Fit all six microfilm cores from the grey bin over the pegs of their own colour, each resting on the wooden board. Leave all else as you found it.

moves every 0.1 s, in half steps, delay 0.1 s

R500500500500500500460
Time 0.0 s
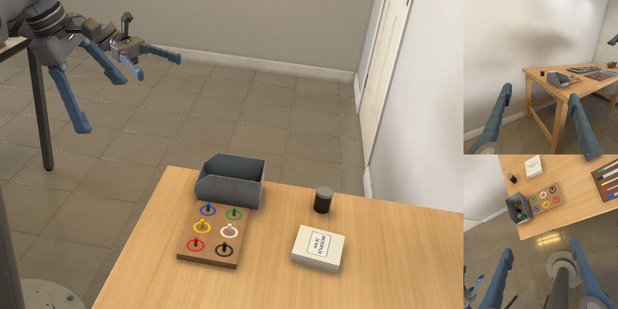C531 R452602459540590517471531409124e388570378 L464630581574507433433512427124e336627647

R510506507499498499460
R525516518496498496460
R547532535490494493500
R571546551486492488460
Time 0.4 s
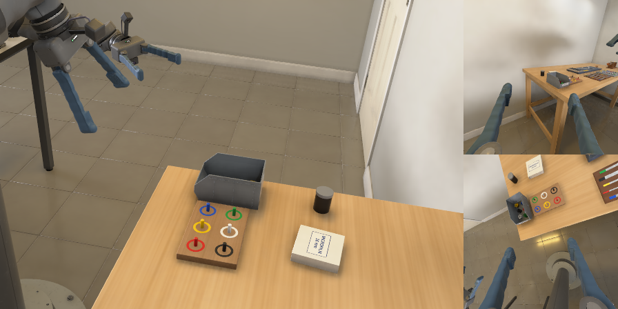C531 R455604461541590516472529408089e392571380 L464630581574507433433512427124e336627647

R587556563481490485460
R596562569478490482469
R599564572476490481500
R600566573478488480500
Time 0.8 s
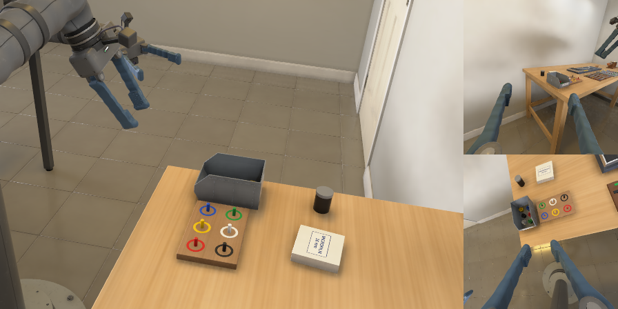C531 R469613472547588509480521404044e408575390 L464630581574507433433512427124e336627647

R601566575478488480500e587504580
R601566575477486478500e586480581
R599562572475486477500e583456584
R593558569474486478500e577448587
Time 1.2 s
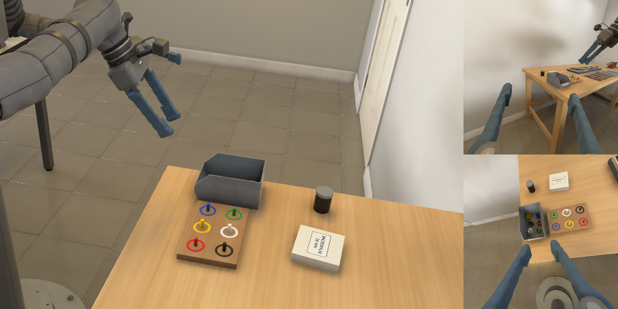C531 R485624484556583502488510401044e422574403 L464630581574507433433512427124e336627648

R579548557479488481500e564448579
R563538543483492485500e549456566
R542524527490494490500e531468545
hold
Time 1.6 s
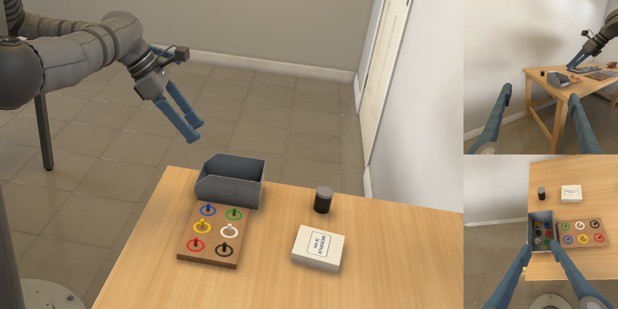C531 R495630491563578497493501400044e430568413 L464630581574507433433512427124e336627647

R510506504497498497500
hold
hold
R500500500
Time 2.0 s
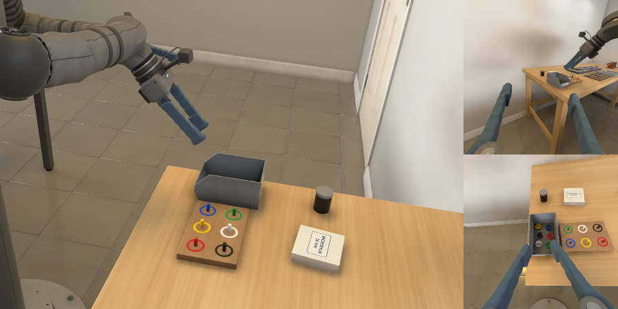C531 R497632493564577496495500400044e432566416 L464630581574507433433512427124e336627647

R500500500500500500485
R507510499497502500500e505496509
R521526496496506501500e514492523
R540550490490512501500e526484547
R558572486487518501500e535478572
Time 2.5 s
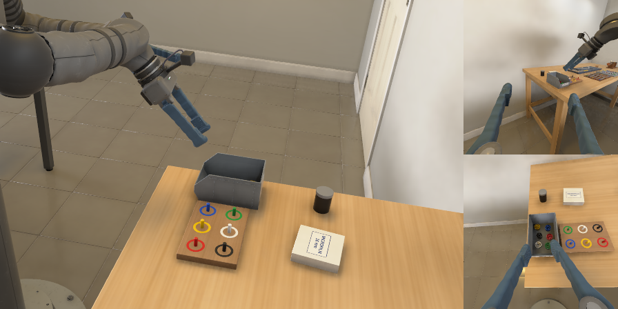C531 R500635492564577493492498400044e433565419 L464630581574507433433512427124e336627647

R570586481487516501500e536494576
R577592479492512500500e527522563
R576592478e519536546
R571588479e513538537
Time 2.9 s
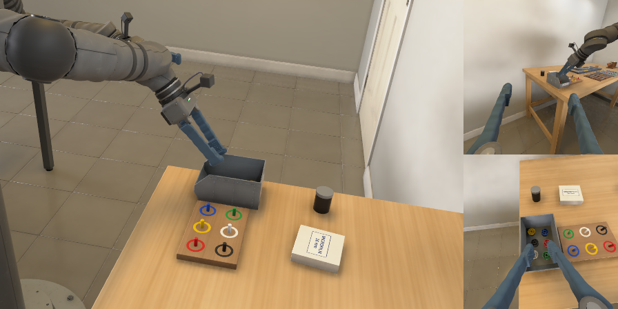C531 R511649489562577484484492402029e438566430 L464630581574507433433512427124e336627648

R558572483e509534530
R541556488
R526540492
R513528496
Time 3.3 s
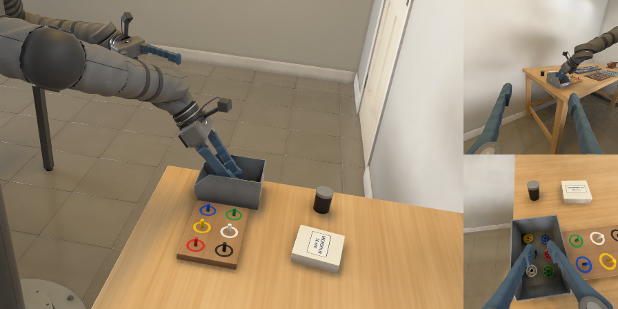C531 R519658487562576483484492402029e439570434 L464630581574507433433512427124e336627648

R506516497501502499500
R504508496500504500500
R504506493500508500500
R503506492500508500500
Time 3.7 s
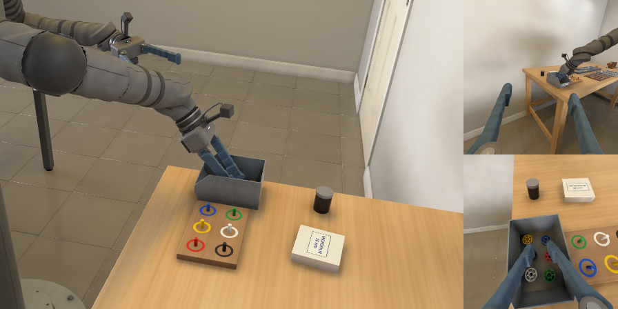C531 R520660487563576483483492402029e439573435 L464630581574507433433512427124e336627647

R503500492500508500500
R500494494
R501492499498494504500
R501492507500480508500
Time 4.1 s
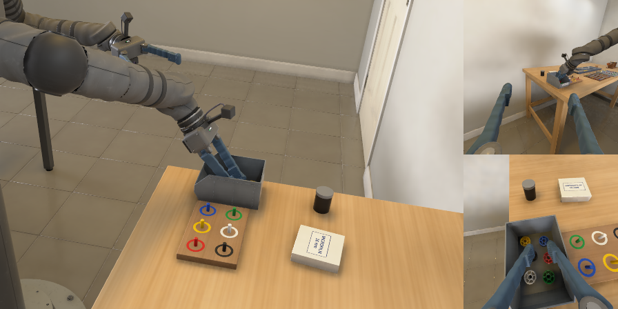C531 R521660486562576481479492402029e440573436 L464630581574507433433512427124e336627647

R501494510501466513500
R500498514504458516500
R500500514504454518500
R500500517504452518500
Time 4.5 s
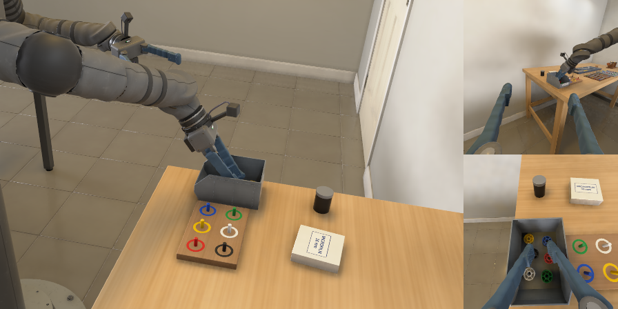C531 R521660487559581492497492400029e438572432 L464630581574507433433512427124e336627647

R501500516504452518500
R498500516504450518500
R500500514505450517500
R498502516505450517500
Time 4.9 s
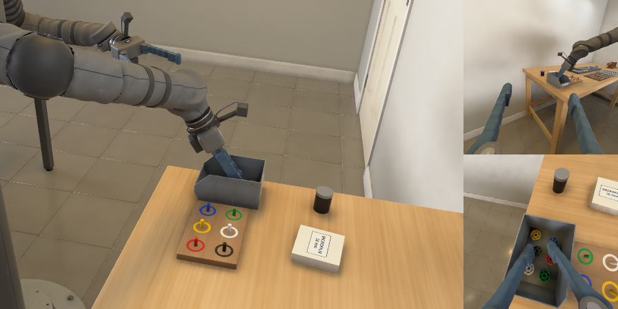C531 R520660490549587509528495404029e437571427 L464630581574507433433512427124e336627647

R498502513504456516500
R498502513502462514500
R498502510503472511500
R498502507503482506500
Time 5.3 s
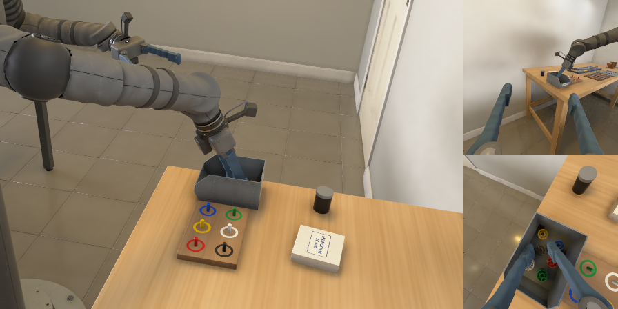C531 R520660492539590519546499411029e437571427 L464630581574507433433512427124e336627647

hold
R500500500
hold
hold
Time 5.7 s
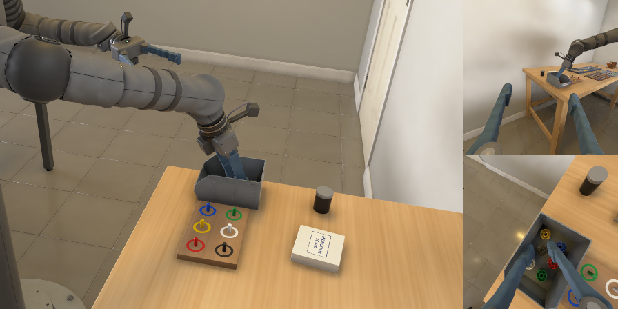C531 R520660492537590522551500414029e437572427 L464630581574507433433512427124e336627647

hold
R499500499499504501500
R497502497499506501500
R497506497
R497512497500504500500
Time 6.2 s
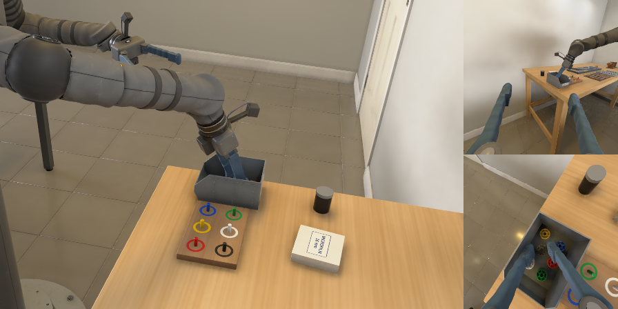C531 R520660492537591521550500413029e437572427 L464630581574507433433512427124e336627647

R500518497
R500522500
R501522499
R500518500
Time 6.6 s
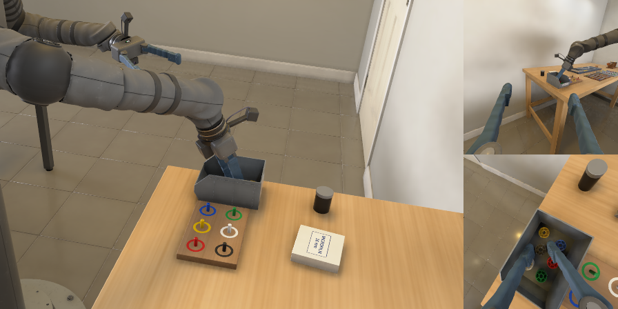C531 R520664492537591521549500413029e437574428 L464630581574507433433512427124e336627647

hold
hold
hold
hold
R500500500500500500485
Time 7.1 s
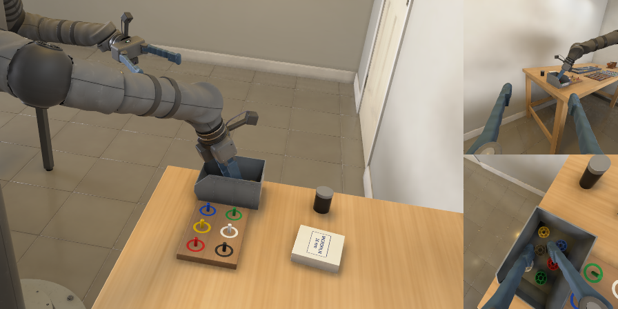C531 R520665492537591521549500413029e437575428 L464630581574507433433512427124e336627647

hold
hold
hold
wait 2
R500496500
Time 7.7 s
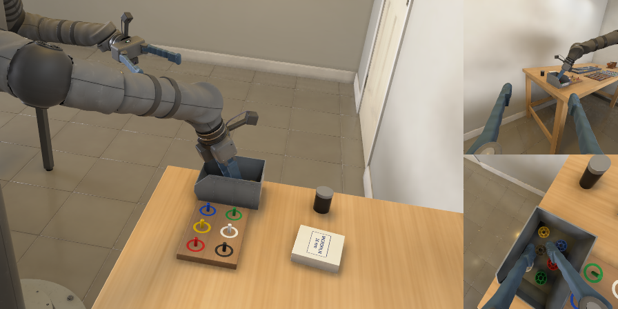C531 R520665492537591521548500413023e437575428 L464630581574507433433512427124e336627647

R500478500
R499452499
R499416493
R499390484
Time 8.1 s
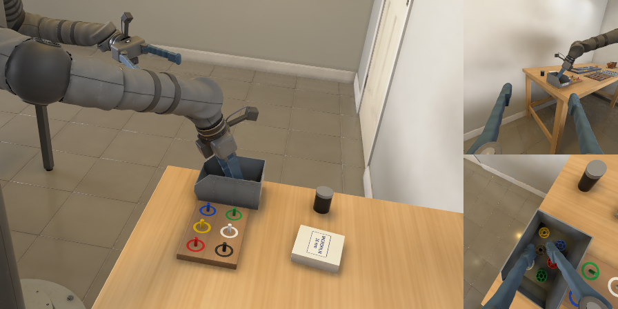C531 R520661492537591521548500413023e436573427 L464630581574507433433512427124e336627647

R495384457500506500500
R491396429499512501500
R487434394499522501500
R484474369500528503500
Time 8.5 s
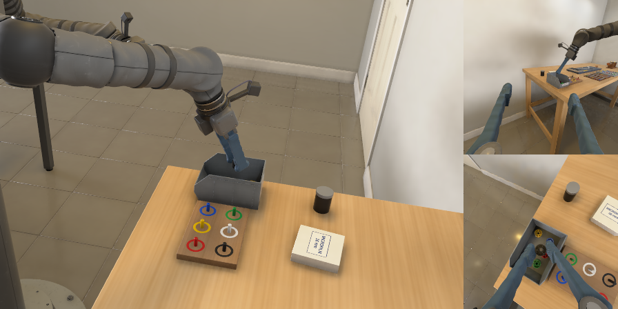C531 R519644484538590519545500411023e434563421 L464630581574507433433512427124e336627647

R483506354501532501500
R483520348500534500500
R481524347500534500500
R481528350500532500500
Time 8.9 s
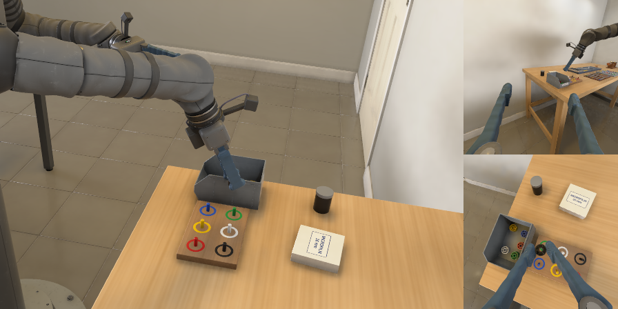C531 R516644459541591512527500404023e424561405 L464630581574507433433512427124e336627647

R482538359499532501500
R485546377499530501500
R488550409497526500500
R493546440499522499500e489514488
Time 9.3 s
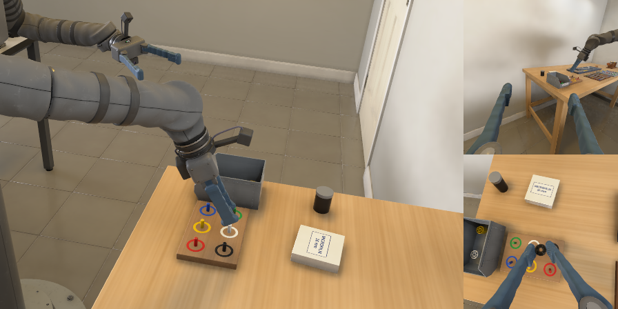C531 R514649440541591506512500401023e418564399 L464630581574507433433512427124e336627647

R495536469
R499524484500510500500
R500514494
hold
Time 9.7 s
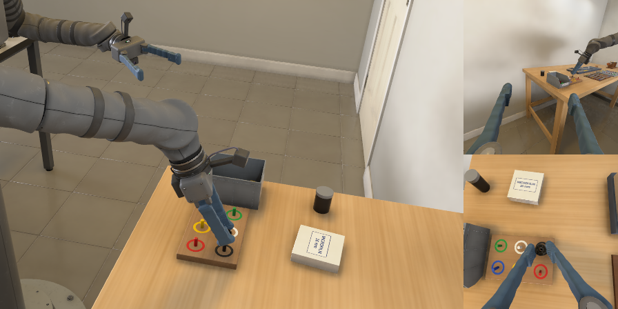C531 R514655434542591502504500400023e417566397 L464630581574507433433512427124e336627647

hold
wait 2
R499502501
R497504500
R497508500
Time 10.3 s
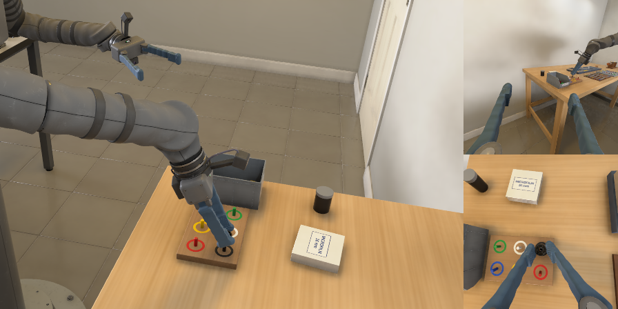C531 R514655435542591501503500400023e417566398 L464630581574507433433512427124e336627647

R499510499
R500514500
R500514500
R499516501
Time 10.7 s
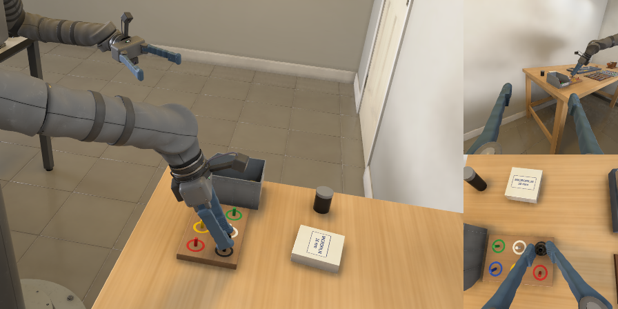C531 R514657434542591502504500400023e417567398 L464630581574507433433512427124e336627647

R499516501
R500516500
R500516500
R500516500
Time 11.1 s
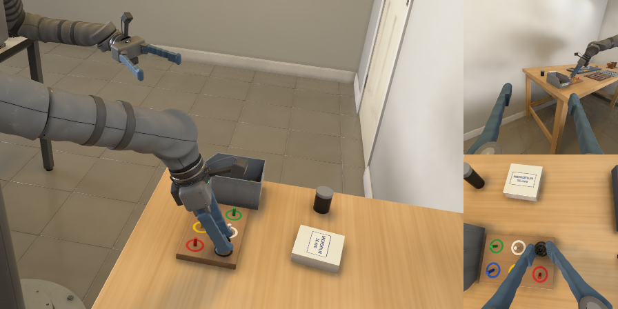C531 R513660435542591502504500400023e418568398 L464630581574507433433512427124e336627647

R500516500
R500514500
hold
hold
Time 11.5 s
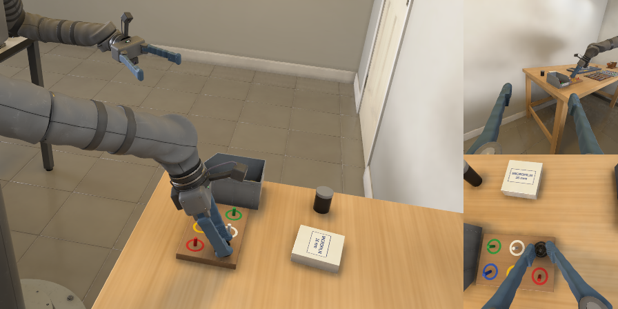C531 R514662435542591502503500400023e418569398 L464630581574507433433512427124e336627647

R500504500500500500513
hold
hold
hold
hold
